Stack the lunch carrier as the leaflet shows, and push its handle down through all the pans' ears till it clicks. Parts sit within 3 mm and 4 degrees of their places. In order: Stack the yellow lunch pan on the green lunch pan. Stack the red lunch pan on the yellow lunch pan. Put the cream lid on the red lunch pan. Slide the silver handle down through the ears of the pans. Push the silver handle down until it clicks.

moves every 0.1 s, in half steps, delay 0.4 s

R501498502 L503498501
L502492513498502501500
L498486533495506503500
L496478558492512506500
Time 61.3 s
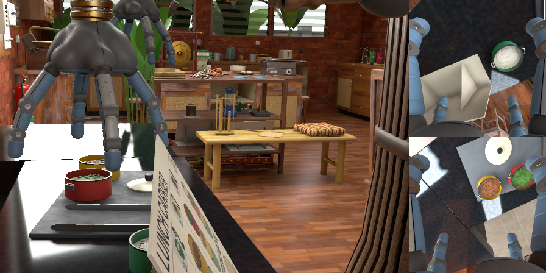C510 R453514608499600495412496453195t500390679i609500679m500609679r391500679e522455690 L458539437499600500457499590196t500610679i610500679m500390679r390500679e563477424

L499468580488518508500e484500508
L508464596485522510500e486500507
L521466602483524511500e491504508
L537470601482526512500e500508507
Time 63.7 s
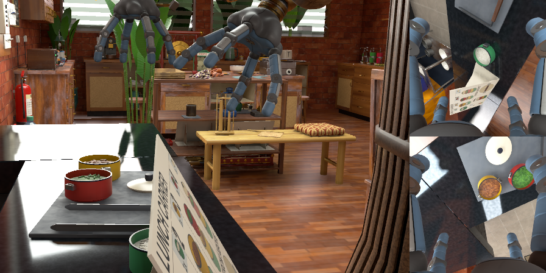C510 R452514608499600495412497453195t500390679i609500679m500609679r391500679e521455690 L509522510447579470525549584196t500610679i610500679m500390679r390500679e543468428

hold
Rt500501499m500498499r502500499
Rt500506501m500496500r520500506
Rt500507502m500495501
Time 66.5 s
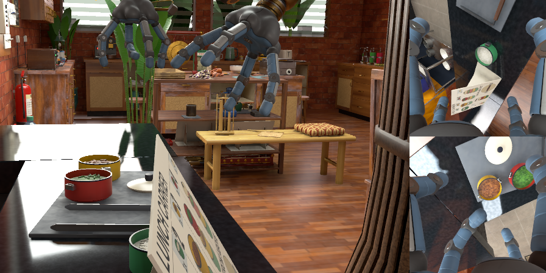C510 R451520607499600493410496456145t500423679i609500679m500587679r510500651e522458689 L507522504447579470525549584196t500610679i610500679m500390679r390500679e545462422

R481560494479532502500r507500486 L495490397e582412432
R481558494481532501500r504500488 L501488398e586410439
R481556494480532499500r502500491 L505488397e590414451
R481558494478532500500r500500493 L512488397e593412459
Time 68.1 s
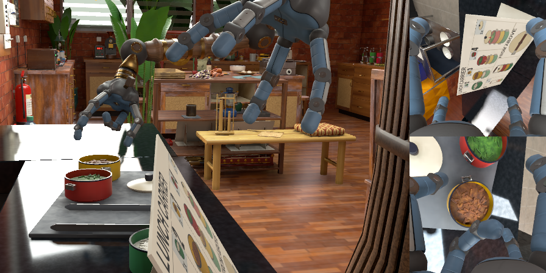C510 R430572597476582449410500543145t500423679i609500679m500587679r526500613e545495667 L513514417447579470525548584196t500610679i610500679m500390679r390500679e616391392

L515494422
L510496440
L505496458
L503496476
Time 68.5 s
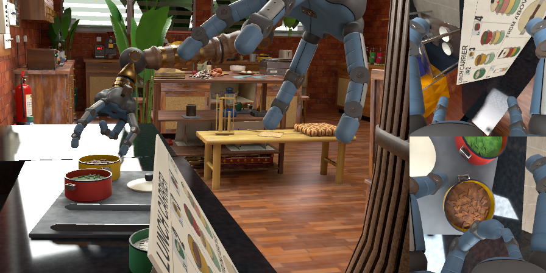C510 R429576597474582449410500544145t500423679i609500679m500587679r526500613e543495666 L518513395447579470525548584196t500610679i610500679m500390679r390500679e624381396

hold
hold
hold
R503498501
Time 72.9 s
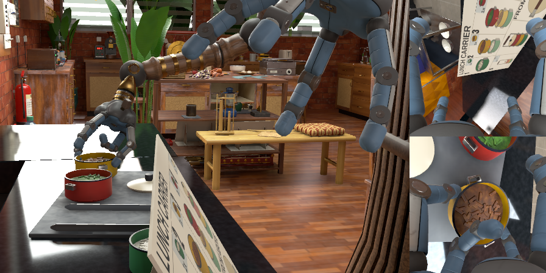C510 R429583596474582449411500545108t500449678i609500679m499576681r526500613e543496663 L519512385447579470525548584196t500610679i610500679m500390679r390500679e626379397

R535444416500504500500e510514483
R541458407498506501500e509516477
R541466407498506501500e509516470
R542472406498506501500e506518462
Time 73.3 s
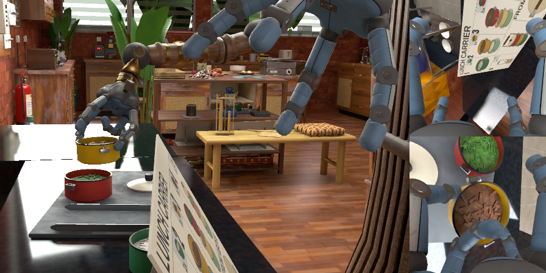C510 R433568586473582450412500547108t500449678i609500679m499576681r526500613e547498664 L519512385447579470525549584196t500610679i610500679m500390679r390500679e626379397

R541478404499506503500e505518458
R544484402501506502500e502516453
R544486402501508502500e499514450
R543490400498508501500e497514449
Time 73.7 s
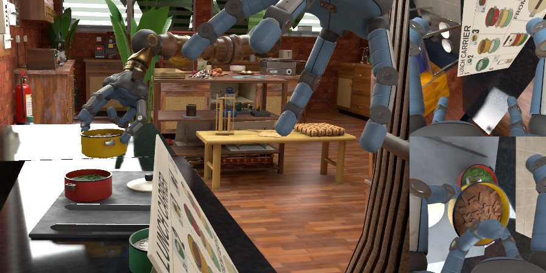C510 R442561565471582451414500551108t500449678i609500679m499576681r526500613e549501658 L519512385447579470525548584196t500610679i610500679m500390679r390500679e626379397

R542492401498506501500e494512448
R543494403499506503500e493508447
R544496402499508503500e492504445
R544500402499508503500e486502444
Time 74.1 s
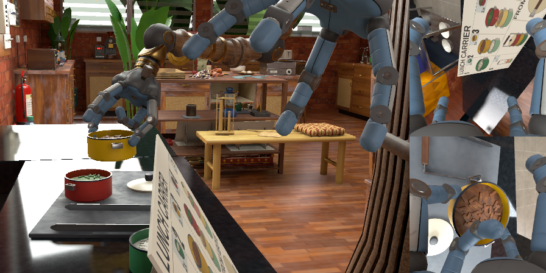C510 R450559543468582453417499556108t500449678i609500679m499576681r526500613e550505648 L519512385447579470525548584196t500610679i610500679m500390679r390500679e626379397

R544502402499508503500e482500442
R543502403499506503500e478496440
R543504403499506503500e477492438
R544506405499506503500e475488435
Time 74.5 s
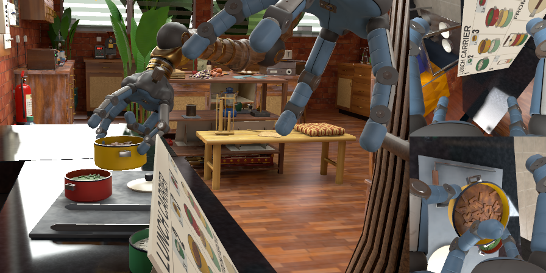C510 R459559521465582455420498560108t500449678i609500679m499576681r526500613e548506636 L519512385447579470525549584196t500610679i610500679m500390679r390500679e625378397

R543508403498506501500e472484430
R543508403498506501500e471480425
R543512403499506503500e475478420
R542514406499506503500e477474416
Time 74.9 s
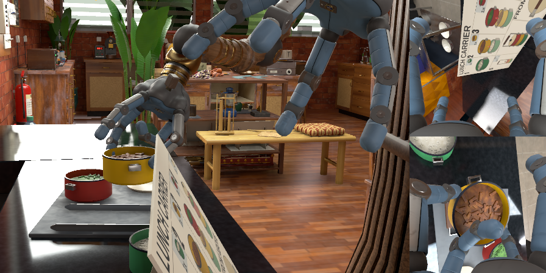C510 R468561499462582458424497565108t500449678i609500679m499576681r526500613e543505622 L519512385447579470525549584196t500610679i610500679m500390679r390500679e625378397

R542516409e480472414
R535516420498502501500e488472421
R528514435e492476431
R520514455e494482448
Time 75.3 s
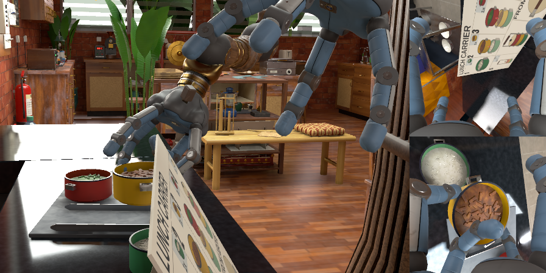C510 R477565478459582460427497569108t500449678i609500679m499576681r526500613e538500605 L519512385447579470525548584196t500610679i610500679m500390679r390500679e625378397

R512512475
R506506491
R501498502
hold
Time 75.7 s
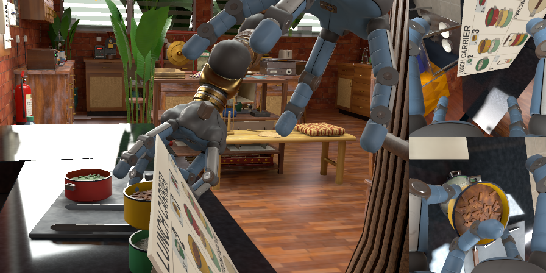C510 R484569462459582461428497569108t500449678i609500679m499576681r526500613e536496591 L519512385447579470525548584196t500610679i610500679m500390679r390500679e625378397

hold
R506502498
R510510493499500503500
R512512492
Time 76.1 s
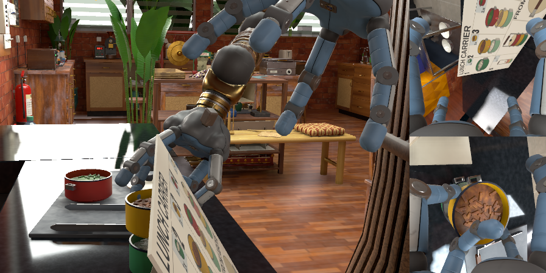C510 R484570461459582460428497569108t500449678i609500679m499576681r526500613e537495590 L519512385447579470525549584196t500610679i610500679m500390679r390500679e625378397

R511514495
R506514498
R504512502
R501506504
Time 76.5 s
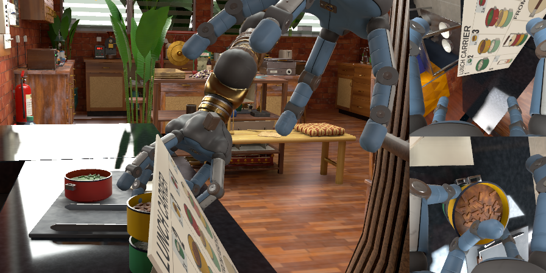C510 R485573459458581460428497569108t500449678i609500679m499576681r526500613e538495588 L519512385447579470525548584196t500610679i610500679m500390679r390500679e626378397

R502500503
hold
hold
Rt500474500m500514499
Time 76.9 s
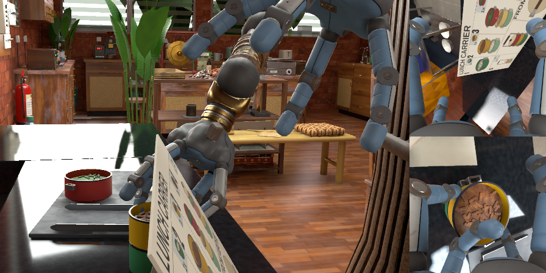C510 R486576459458581460428497569108t500449678i609500679m499576681r526500613e538495587 L519512385447579470525548584196t500610679i610500679m500390679r390500679e625378397

Rt500470501m500519498
Rt500466502m500520498
R502500503t500481499m500511498
Rt500498500m501498500
Rt500506499m501493500
Rt500508500
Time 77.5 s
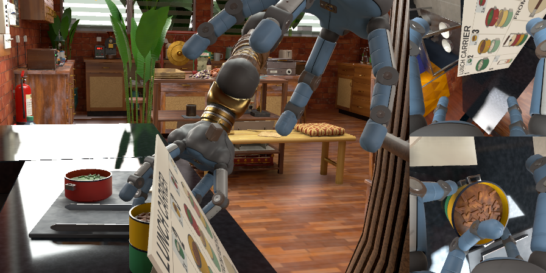C510 R486576459458581460428497569143t500426679i609500679m499588680r526500613e538495587 L519512385447579470525548584196t500610679i610500679m500390679r390500679e625378397

hold
hold
hold
R499480506
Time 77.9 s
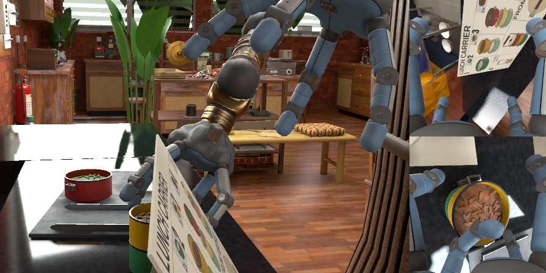C510 R486576459458581460428497569151t500420679i609500679m500590679r526500613e539495587 L519512385447579470525548584196t500610679i610500679m500390679r390500679e625378397

R494462516
R481452540e489504537
R468454563500504500500e490510553
R458466580500506500500e497516560
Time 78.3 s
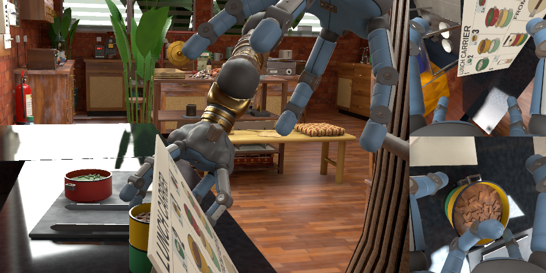C510 R486575459458581460428497569146t500423678i609500679m500588679r526500613e538495587 L519512385447579470525548584196t500610679i610500679m500390679r390500679e625378397

R453480588499508498500e504518563
R451490591499508498500e509518559
R449496593500508500500e513516554
R451502591500510500500e515516550
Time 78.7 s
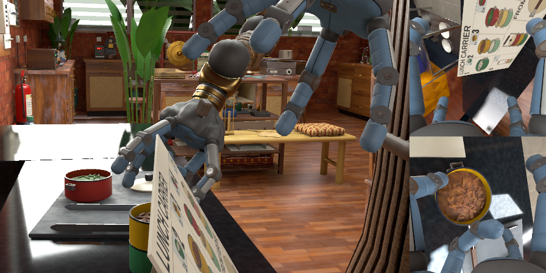C510 R479566471457581461429497571146t500423678i609500679m500588679r526500613e538499599 L519512385447579470525548584196t500610679i610500679m500390679r390500679e625378397

R451504591500510500500e516514545
R451506591500510500500e517512542
R449508593502510499500
R449510593502508499500
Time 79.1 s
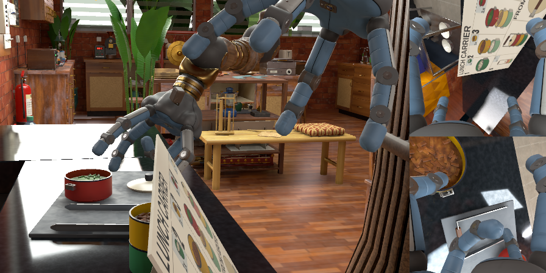C510 R468565490455581462434498575146t500423678i609500679m500588679r526500613e541503613 L519512385447579470525548584196t500610679i610500679m500390679r390500679e625378397

R451512591499508498500
R451514591499510498500e510504532
R451514591500510500500e504500531
R450516590500510500500e502500528
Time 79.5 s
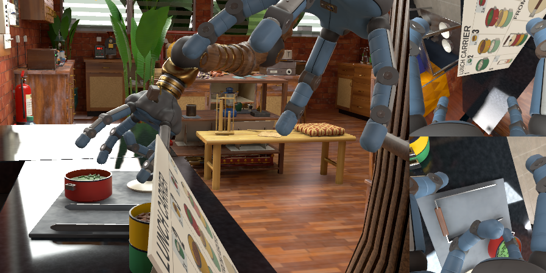C510 R456567510453581465439498579146t500423678i609500679m500588679r526500613e546506622 L519512385447579470525548584196t500610679i610500679m500390679r390500679e626378397

R453518590500508500500e501500526
R453516590500508500500
R455516586500508500500
R460516576
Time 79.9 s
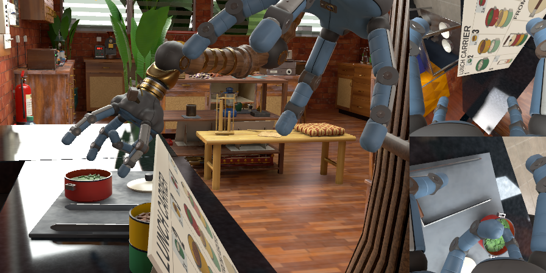C510 R445570530452581468444500583146t500423678i609500679m500588679r526500613e549507630 L519512385447579470525548584196t500610679i610500679m500390679r390500679e625379397

R465512562500504500500e485490520
R477508547
R485506532
R494502516
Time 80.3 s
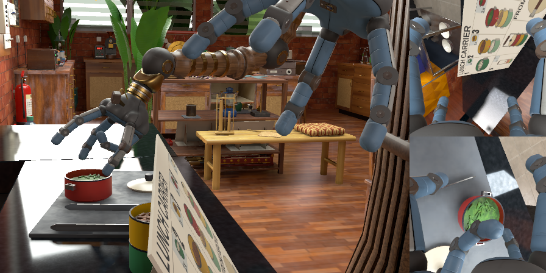C510 R434574548450581470448500586146t500423678i609500679m500588679r526500613e550508635 L519512385447579470525548584196t500610679i610500679m500390679r390500679e626378397

hold
R502498503
hold
R502500503
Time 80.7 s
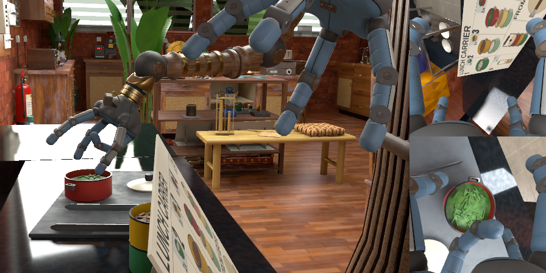C510 R430576555450582470449500586146t500423679i609500679m500588679r526500613e549506638 L519512385447579470525548584196t500610679i610500679m500390679r390500679e626379397

R501510502
R501524502
R501534502
R504538502
R504532502
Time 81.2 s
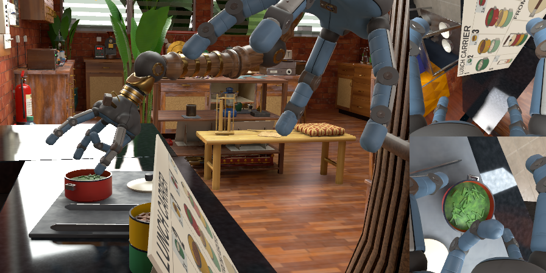C510 R430577555450582471449500586146t500423679i609500679m500588679r526500613e549506637 L519512385447579470525548584196t500610679i610500679m500390679r390500679e625379397

R504522502502500499500
R501510502
hold
hold
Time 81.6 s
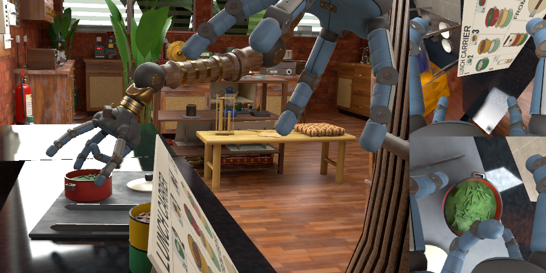C510 R430585555450582471449500586146t500423679i609500679m500588679r526500613e549507636 L519512385447579470525548584196t500610679i610500679m500390679r390500679e625378397

hold
Rt500523501m500480501
hold
Rt500519500m500480500
R502498503t500514498m500483500
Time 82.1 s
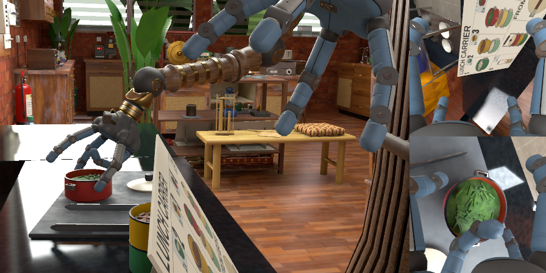C510 R430586555451582471449500586146t500423679i609500679m500588679r526500613e548506635 L519512385447579470525548584196t500610679i610500679m500390679r390500679e626378397

Rt500514497m500481499
Rt500517495m500482498
Rt500520494m500482498
Rt500521493
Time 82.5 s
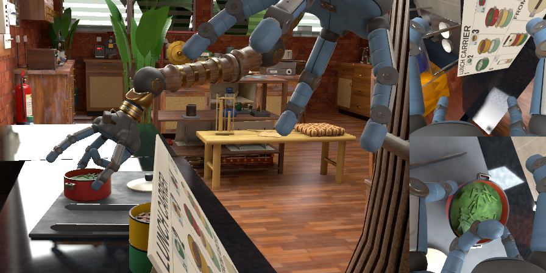C510 R430586555451582471449500586111t500442680i609500679m500572680r526500613e548506635 L519512385447579470525548584196t500610679i610500679m500390679r390500679e626379397

Rt500522493
hold
hold
R503490501
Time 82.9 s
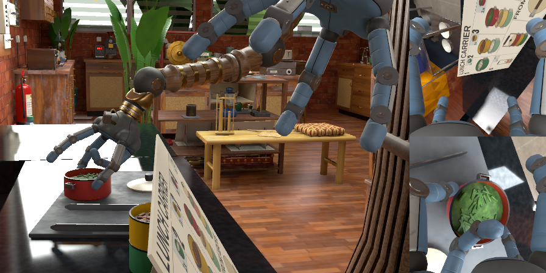C510 R430586555451582472449499586109t500445679i609500679m500574680r526500613e548506635 L519512385447579470525548584196t500610679i610500679m500390679r390500679e626379397

R504480499e495498506
R508462490498500501500e497498507
R516446477498498501500
R528436456500492500500
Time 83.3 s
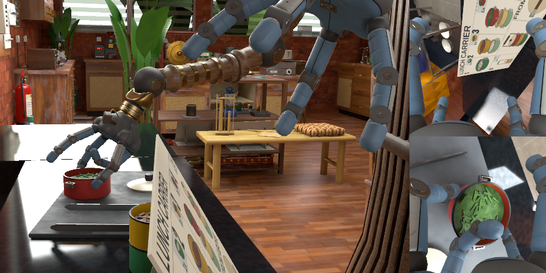C510 R430586555451582472449499586109t500449678i609500679m500577680r526500613e548506635 L519512385447579470525548584196t500610679i610500679m500390679r390500679e626378397

R539436437501486502500
R547444420501482502500e487496487
R551452415501480502500e479492487
R553458411500478500500e474490484
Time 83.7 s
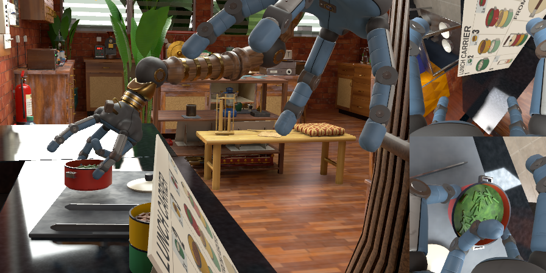C510 R433576550451582470447500585109t500449678i609500679m499578680r526500613e549507636 L519512385447579470525548584196t500610679i610500679m500390679r390500679e626378397

R553462411500478500500e472488480
R553468408500476500500e469486475
R555472410501476502500e466484472
R555474410499476503500e465482470
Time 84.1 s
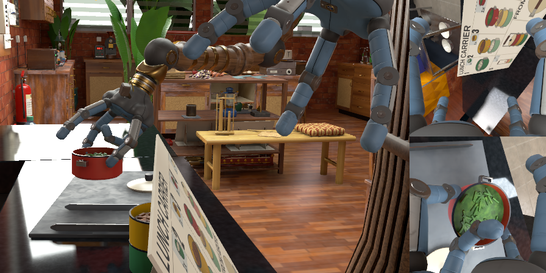C510 R444566531455582464436499576109t500449678i609500679m499577680r526500613e547506633 L519512385447579470525548584196t500610679i610500679m500390679r390500679e626378397

R555476407498476501500e462480465
R553478408500476500500e460478459
R555482407500476500500e461476454
R555482407498476501500e463474450
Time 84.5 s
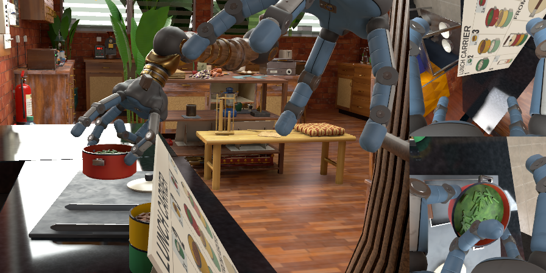C510 R456560510462582457423497564109t500449678i609500679m499577680r526500613e540503627 L519512385447579470525549584196t500610679i610500679m500390679r390500679e625378397

R555484407498478501500e467472445
R555490410498480501500e470472438
R553492411498482501500e474472433
R550496420500488500500e482476435
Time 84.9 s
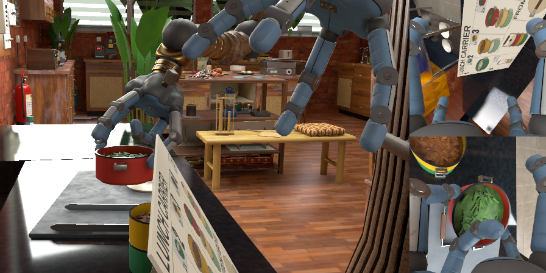C510 R468557488470582452413497549109t500449678i609500679m499577680r526500613e533498618 L519512385447579470525549584196t500610679i610500679m500390679r390500679e625378397

R543500432500492500500e491482441
R529506454e498488455
R519508475e501492470
R509504492e502496484
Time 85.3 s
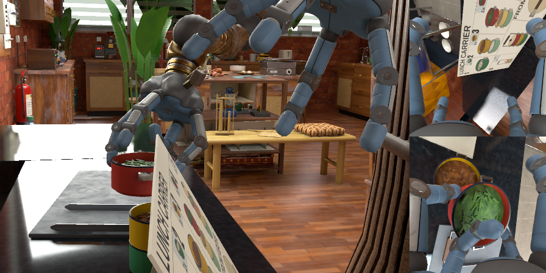C510 R479556468476582449408497538109t500449678i609500679m499577680r526500613e528493605 L519512385447579470525549584196t500610679i610500679m500390679r390500679e626378397

Re500498493
hold
R502496503498500501500
hold
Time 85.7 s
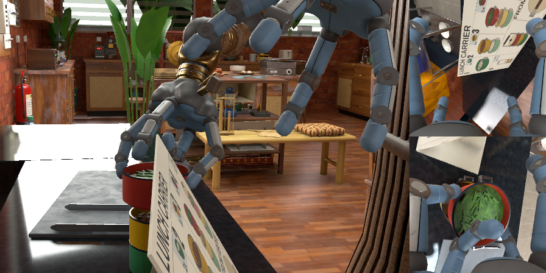C510 R483558461477582448407497536109t500449678i609500679m499577680r526500613e528491598 L519512385447579470525548584196t500610679i610500679m500390679r390500679e626378397

R504498502
R509502499501502502500
R515508497503504501500
R517512496502504499500
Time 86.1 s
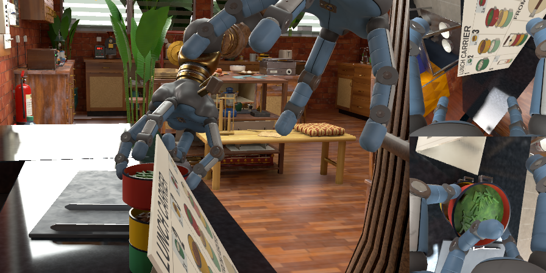C510 R483558461477582448407497536109t500449678i609500679m499577680r526500613e528492598 L519512385447579470525548584196t500610679i610500679m500390679r390500679e626378397

R512514497502504499500
R509514499
R506514501
hold
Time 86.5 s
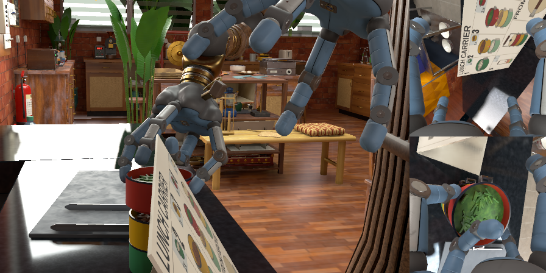C510 R485561460476583449408497538109t500449678i609500679m499577680r526500613e529492596 L519512385447579470525548584196t500610679i610500679m500390679r390500679e626378397

hold
hold
R502498503
hold
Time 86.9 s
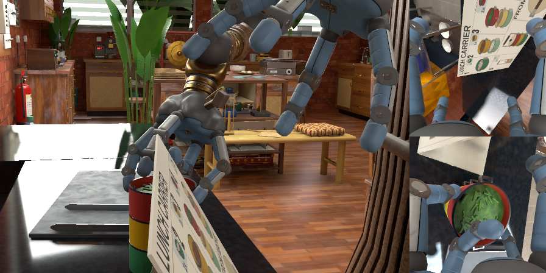C510 R486564459476583450408497539109t500449678i609500679m500578680r526500613e530492595 L519512385447579470525548584196t500610679i610500679m500390679r390500679e625378397

hold
Rt500473501m500512500
Rt500469502m500515499
Rt500466502m500519498
Rt500483499m500510499
Rt500500499m500499499
Rt500507499m500494500
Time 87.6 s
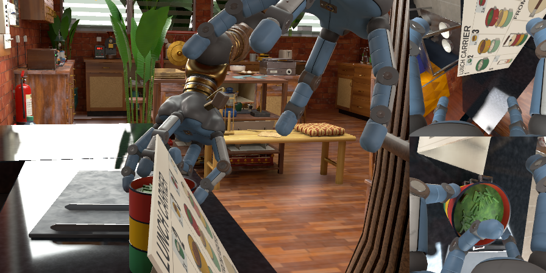C510 R486564459476583450408497539133t500431679i609500679m500584681r526500613e530493595 L519512385447579470525548584196t500610679i610500679m500390679r390500679e625378397

Rt500507500m500494500
hold
hold
R500480510e489492502
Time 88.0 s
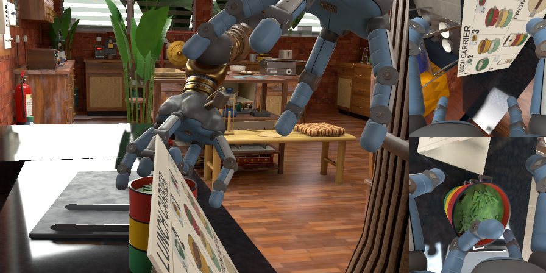C510 R486564459476583450408497539152t500419679i609500679m500590679r526500613e530493595 L519512385447579470525548584196t500610679i610500679m500390679r390500679e625378397

R499462523e488496518
R493456553500504500500e499510544
R490466584500508500500e513526566
R485478602500512500500e527534576
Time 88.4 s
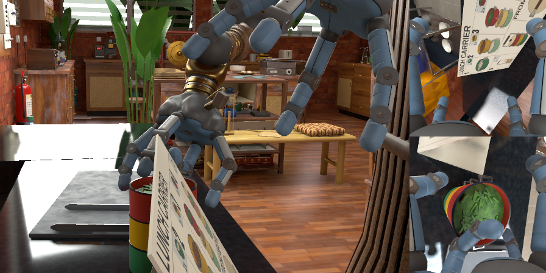C510 R486563460476583450408497539146t500423679i609500679m500588679r526500613e530492596 L519512385447579470525548584196t500610679i610500679m500390679r390500679e625378397

R485494609501514497500e539538575
R483506611501514497500e550538570
R484512608500514500500e558536564 L503498501
R484516605500516500500e564534555
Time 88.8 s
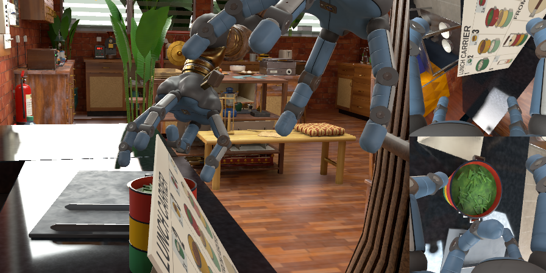C510 R483555476473583451410497544146t500423679i609500679m500588679r526500613e533498611 L519512385447579470525548584196t500610679i610500679m500390679r390500679e626378397

R485518602502516499500e568532546
R486520597502514499500e567528534
R487520591502514499500e567524524
R489518583502514499500e577526506
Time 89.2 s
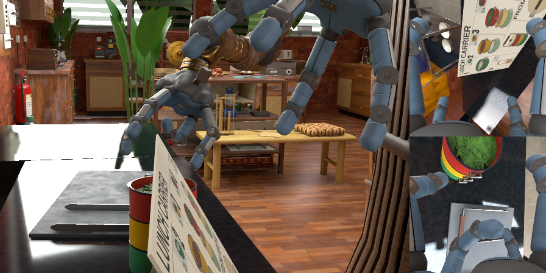C510 R479557499468582453416498553146t500423679i609500679m500588679r526500613e547507626 L519512385447579470525548584196t500610679i610500679m500390679r390500679e626378397

R491516572502512499500e577524489
R494516562502510499500e579522470
R493516558503510501500e587520450
R493516558503510501500e595514426
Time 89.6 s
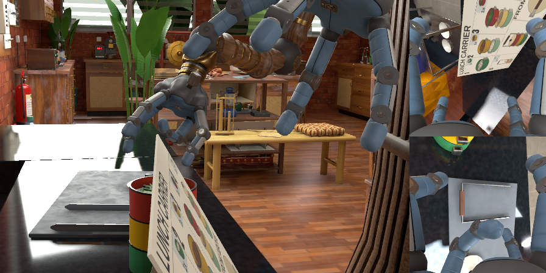C510 R476561518464583456421499562145t500423679i609500679m500588679r526500613e564513631 L519512385447579470525548584196t500610679i610500679m500390679r390500679e626378397

R495516559500510500500
R496518561500510500500
R493518565503510501500
R491522579503512501500
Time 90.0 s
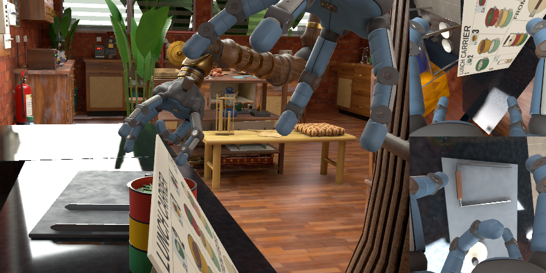C510 R473564530462583459426499567145t500423679i609500679m500588679r526500613e585518620 L519512385447579470525548584196t500610679i610500679m500390679r390500679e625378397

R488528596502514499500
R487532606500514500500
R486532607500514500500
R488528593502512499500
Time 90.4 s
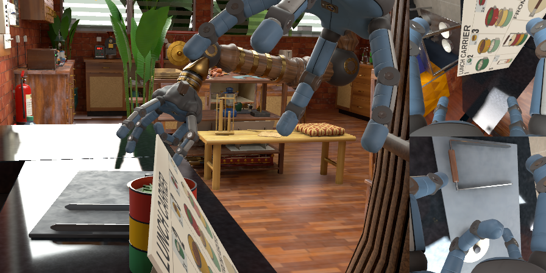C510 R471568545459583461431499572145t500423679i609500679m500588679r526500613e598517607 L519512385447579470525548584196t500610679i610500679m500390679r390500679e625378396

R488524581502508499500
R491518562
R496512544
R499506523
